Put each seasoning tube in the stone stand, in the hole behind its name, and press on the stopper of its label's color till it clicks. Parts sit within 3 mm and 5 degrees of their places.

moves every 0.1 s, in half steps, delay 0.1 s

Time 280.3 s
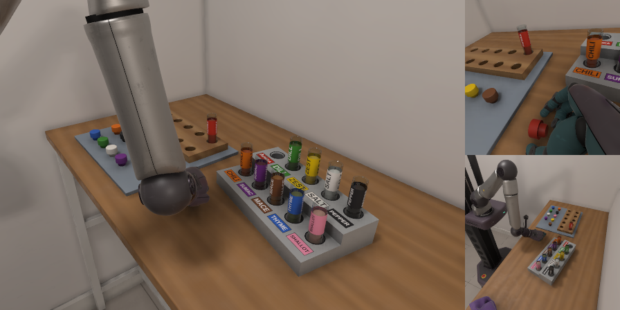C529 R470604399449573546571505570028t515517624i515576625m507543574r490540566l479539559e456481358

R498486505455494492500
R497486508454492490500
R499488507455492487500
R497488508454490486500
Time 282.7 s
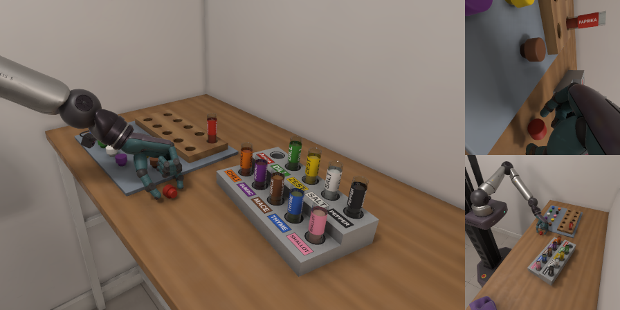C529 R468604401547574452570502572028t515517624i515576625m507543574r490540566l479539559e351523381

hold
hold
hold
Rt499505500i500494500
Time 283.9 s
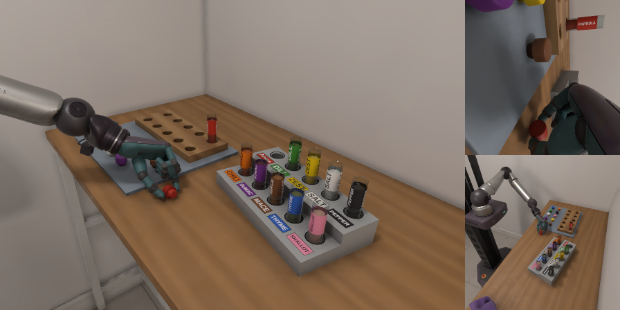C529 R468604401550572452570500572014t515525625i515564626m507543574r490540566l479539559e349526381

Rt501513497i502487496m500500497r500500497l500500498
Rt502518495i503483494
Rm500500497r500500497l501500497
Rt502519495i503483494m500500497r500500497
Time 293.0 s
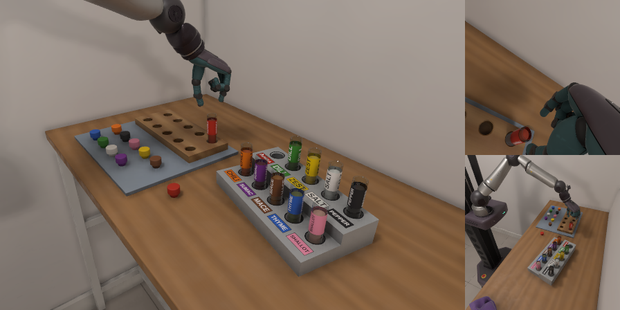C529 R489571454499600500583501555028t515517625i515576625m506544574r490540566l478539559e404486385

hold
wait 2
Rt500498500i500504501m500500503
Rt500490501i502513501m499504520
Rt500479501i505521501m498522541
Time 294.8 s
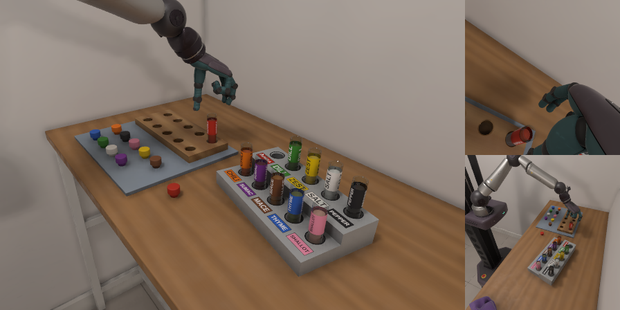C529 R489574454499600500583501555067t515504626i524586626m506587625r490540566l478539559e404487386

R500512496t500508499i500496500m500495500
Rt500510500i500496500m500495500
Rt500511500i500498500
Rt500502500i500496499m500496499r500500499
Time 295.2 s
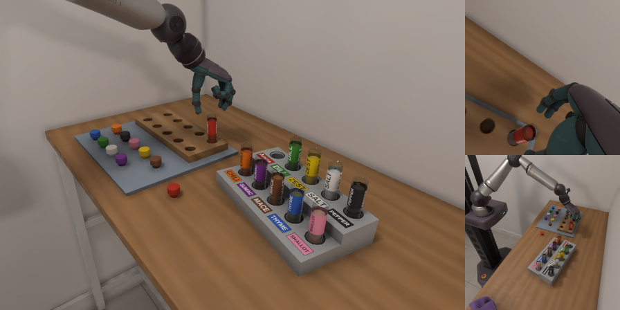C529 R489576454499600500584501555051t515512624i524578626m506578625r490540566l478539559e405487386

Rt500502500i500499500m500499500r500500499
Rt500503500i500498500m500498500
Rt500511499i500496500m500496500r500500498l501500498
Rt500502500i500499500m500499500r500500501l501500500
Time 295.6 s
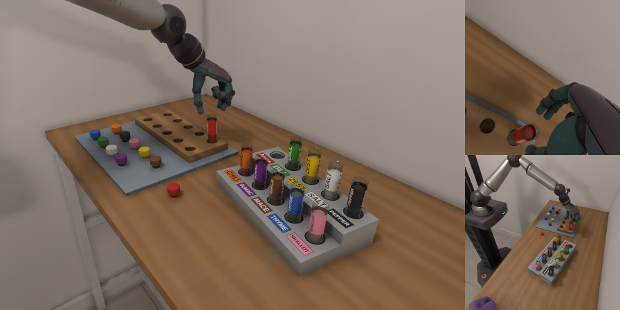C529 R489576454499600500583501555044t515516625i524575625m506575625r490540565l478539559e405487386

Ri500502500m500502500r500500501l500500501
R499498498
hold
hold
R498498496
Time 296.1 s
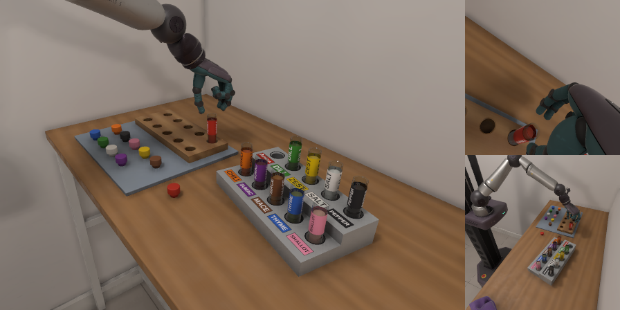C529 R489576454499600500583501555044t515518624i524576625m506576625r490540566l478539560e405487386

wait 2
R501516497t500506500i500495500m500495500
R501536497
R501548497i500495500
R501544497t500504500i500495500m500495500
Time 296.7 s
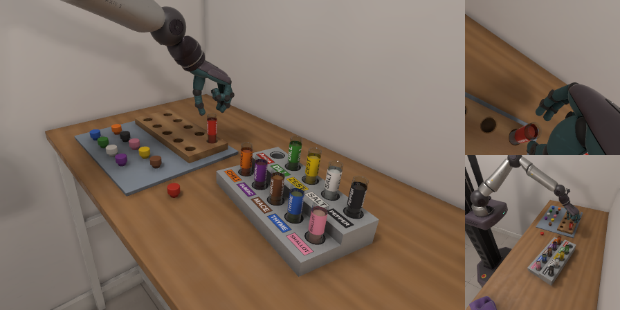C529 R489580454499600500583501555034t515522624i524572625m506572625r490540566l478539560e405489388

R500528496t500504500i500495500
R500514496t500504500i500495500m500495500
Rt500505500i500495500m500495500
Rt500505500i500495500m500495500
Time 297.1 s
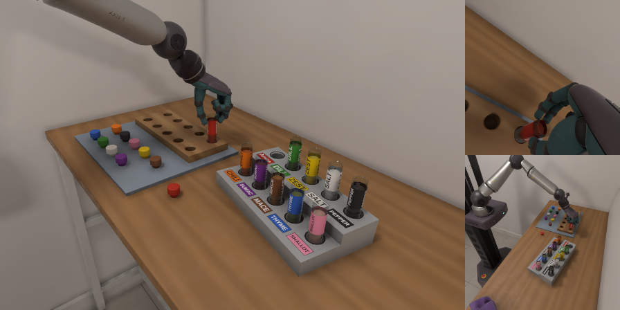C529 R489585454499600500583501555025t515527625i524566625m506567625r490540566l478539560e406490389

Rt500505500i500495500m500495500
Rt500502500i500499500m500499500
Rt501510497i499495498m500497498r500500499l501500499
Rt502519494i499492497m500493497r500500497l501500497
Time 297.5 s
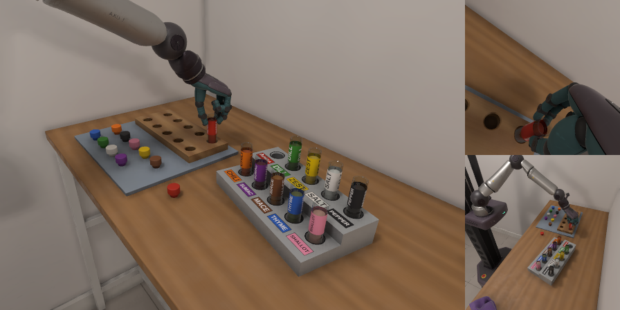C529 R489585454499600500583501555021t515528625i524564626m506564626r490540566l478539560e406490389

Rt502524491i498488496m500490495
Rt502522492r500500497l501500497
Rt502522492i498487496m499489495r500500497l501500497
hold
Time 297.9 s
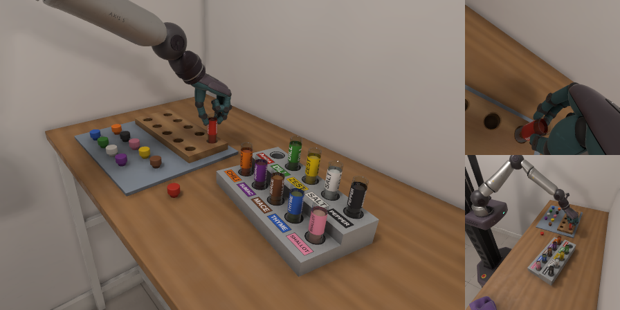C529 R489585454499600500583501555018t515531624i524563625m506564625r490540563l479539556e406490389

R501486497r500500497l500500498
R501466497m500489496r500500497l500500498
R515446485499502498500
R541434465499504498500r500501498l500501498
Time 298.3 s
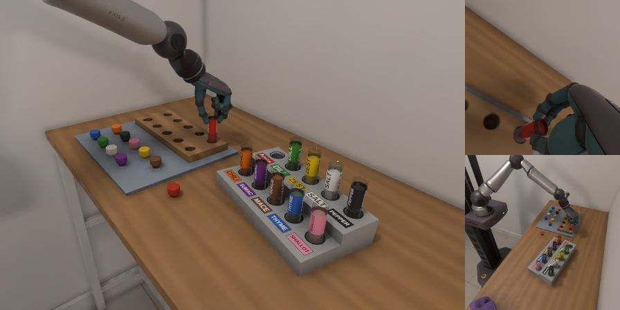C529 R489583454499600500583501555018t515531624i525563625m506563625r490540560l479539554e406490388

R572436443500508500500
R596444425500514500500e544476481
R608454417500518500500r499501499l500501499e549486486
R610462413500522500500
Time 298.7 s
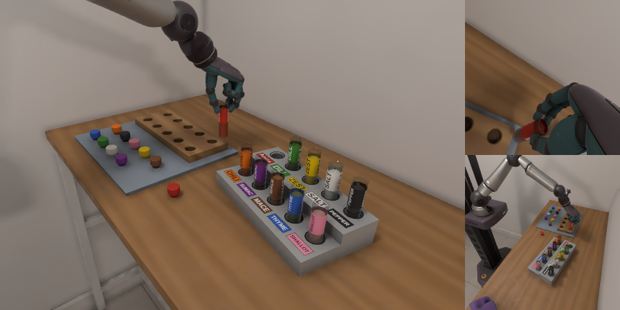C529 R501572445500600500586500550018t515531624i525563625m506563625r490541558l479540552e412484384

R612470412500522500500
R614480411500520500500r500501499l500501499
R602496420500514500500
R579518436502508499500
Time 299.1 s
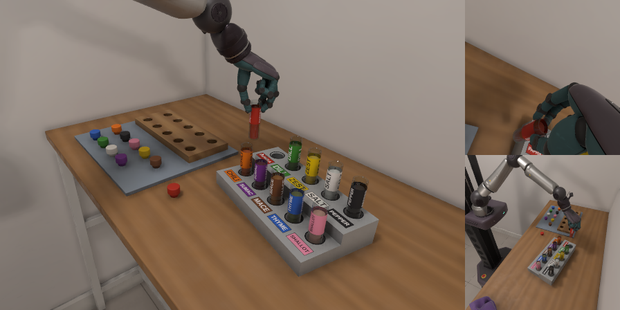C529 R520568430500600500592501539018t515531624i525563625m506563625r490542556l478541551e423483381

R552526457
R526520475
R510508488
hold
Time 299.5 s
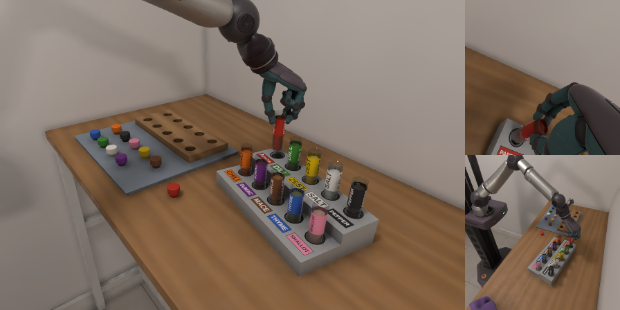C529 R529571424500600500593500537018t515531624i525563625m506563625r490542556l478542551e429484380

hold
R498506496
R498514496
R498522496
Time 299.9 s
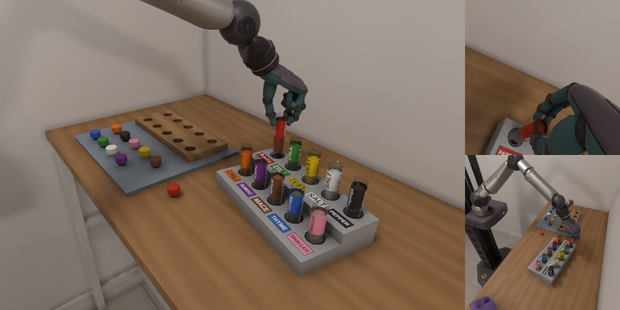C529 R529572424500600500593500537018t515531624i525563625m506563625r490542556l478542551e429484380

R499526498
R499530498
R499530498
R499526498
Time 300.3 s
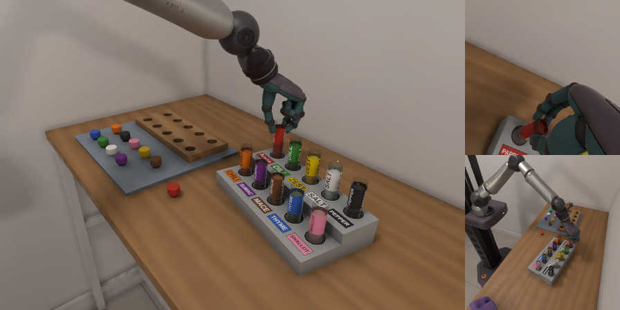C529 R529578424500600500593500537018t515531624i525563625m506563625r490542556l478542551e430486381

R501518497
R499510498
hold
hold
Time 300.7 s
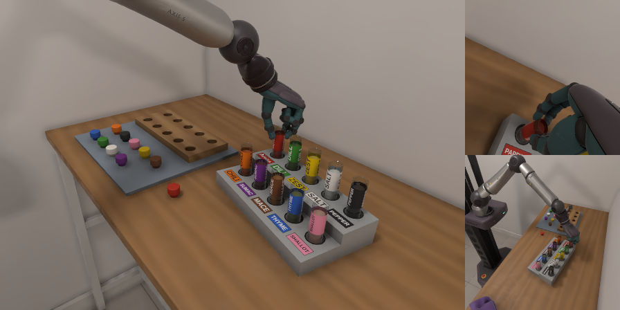C529 R529580424500600500593500537018t515531624i525563625m506563625r490542556l478542551e431487382

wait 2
R501496497t502517495i498490497m500492497r500501500
R501494497t501506499i499497499m500497499
Rt500499500i500501500m500501500r500499500
Rt500497500i500503500m500503500r500499500
Rt500496500i500505500m500505500
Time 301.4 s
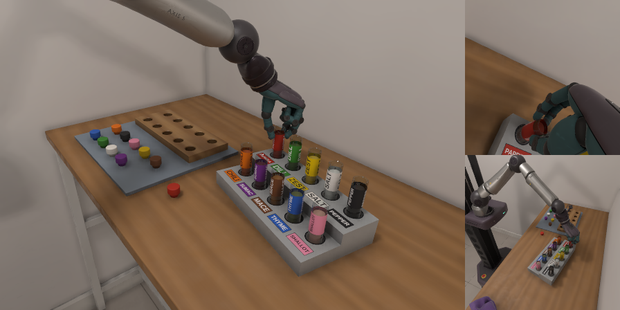C529 R529580424500600500593500537021t515528625i525564626m506564625r490542556l478542551e431487382

Rt500488500i500514500m500514500r500500503l500499503
Rt500490500i499511500m500511500r500499503
Rm500506500r500499507l501498506
Ri499501500l501499503
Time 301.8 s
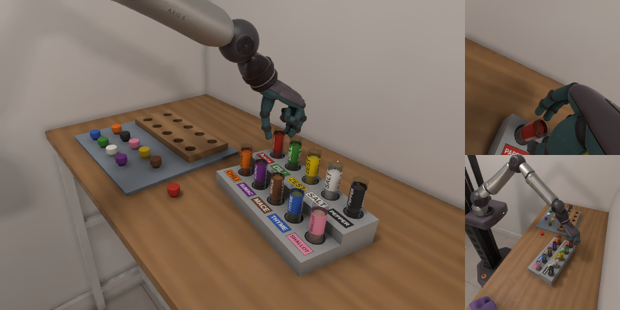C529 R529579424500600500593500537043t515518625i524576626m506577625r490541559l478541553e431487382

hold
R498484496r500500502l500500502e492502506
R498460496r500500502e485494501
R479440490r500500502e468474490
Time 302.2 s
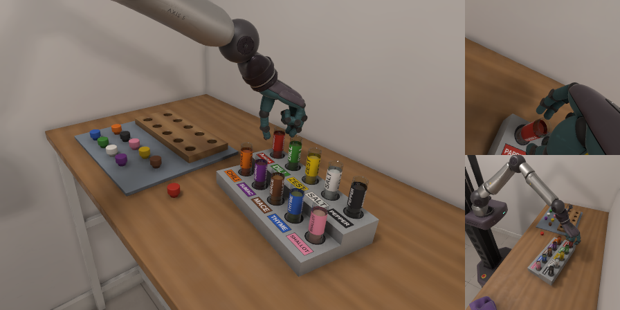C529 R529578424500600500593500537045t515517625i523577626m506576625r490540564l478540557e430486382

R448432478500498500500l500500502
R414448464500494500500
R390474453500490500500
R379502450498488501500
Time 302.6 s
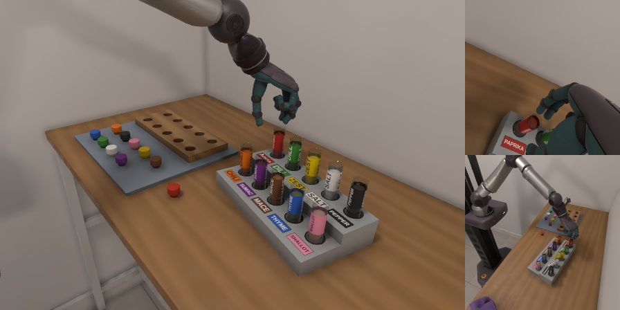C529 R519569420500600500592500539045t515517625i523576626m506576625r490540566l478540559e420476375

R377522449498488501500
R377534449498486501500
R378540448500486500500
R381548449500486500500
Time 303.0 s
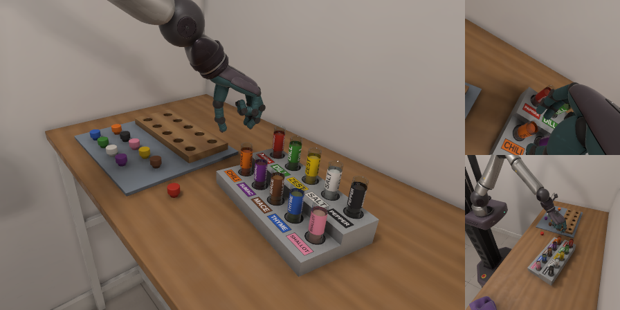C529 R499572412500600500589500546045t515517625i523576626m506576625r490540566l478540559e411467365

R385556452500486500500
R391568455499486503500
R402582459499488503500
R422586466
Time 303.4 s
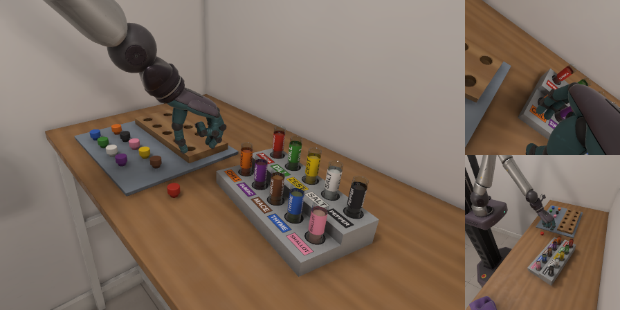C529 R479582405500600500585500553045t515517625i523576626m506576625r490540566l478540559e412462357

R448582478500496500500
R471562488
R487538493
hold
